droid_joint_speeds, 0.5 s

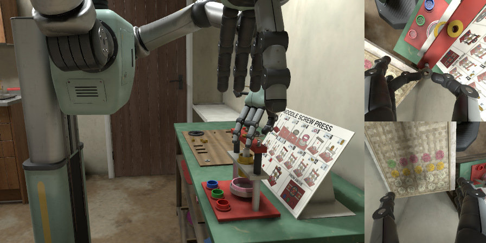R joints 5 139 -10 102 -73 46 13, 376 -547 439, 0 0 -100, 0 100 0, 126, tips 0 -75 145, 23 74 147, 0 74 147, -23 74 147. L joints 113 -11 -113 74 -70 29 32, 521 -111 256, 0 1 -100, 80 59 1, 17, tips 0 20 130, 23 -78 145, 0 -14 130, -23 -78 145. Torso joints 749. Base. Camera 291 -858 469, 1 97 -22, 100 -1 -1

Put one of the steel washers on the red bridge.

[0.00, 0.00, 0.00, 0.00, 0.00, 0.00, 0.00, 0.00, 0.000, 0.000, 0.000, 0.000, 0.000, 0.000, 0.000, 0.000, 0.000, 0.000, 0.000, 0.000, -0.06, 0.01, -0.02, 0.03, 0.03, -0.06, 0.02, 0.99, 0.000, 0.000, 0.000, 0.000, 0.000, 0.000, 0.000, 0.000, 0.000, 0.000, 0.000, 0.000, 0.000, 0.000, 0.000, 0.000]
